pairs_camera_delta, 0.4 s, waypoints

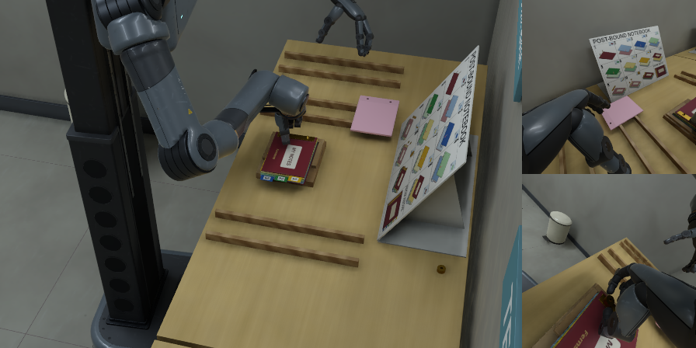R 60 -96 1956, 3 75 66, 6 -66 75, 13, tips 17 26 107, 26 66 108, 6 44 74, -13 40 66. L 207 -332 2041, -23 93 29, -90 -32 29, 96, tips 17 12 122, 29 -105 124, 6 -107 125, -18 -107 121. Base. Camera 1288, -2 -74 -67

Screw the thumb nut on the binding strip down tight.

R: position x=-2 y=-4 z=+1 rotation rx=-1.5 ry=-36.2 rz=-32.0 grip=-8 thumb thumb_x=+0 thumb_y=+6 thumb_z=+1 index index_x=+0 index_y=-7 index_z=+1 middle middle_x=+0 middle_y=+0 middle_z=+1 ring ring_x=+0 ring_y=+0 ring_z=+2 | L: position x=+0 y=+0 z=+0 rotation rx=+0.2 ry=+0.0 rz=+0.0 thumb thumb_x=+0 thumb_y=+1 thumb_z=+0 index index_x=+0 index_y=+0 index_z=+0 middle middle_x=+0 middle_y=-1 middle_z=+0 ring ring_x=+0 ring_y=+0 ring_z=+1 | base forward=+0 left=+0 turn_left=+0.0
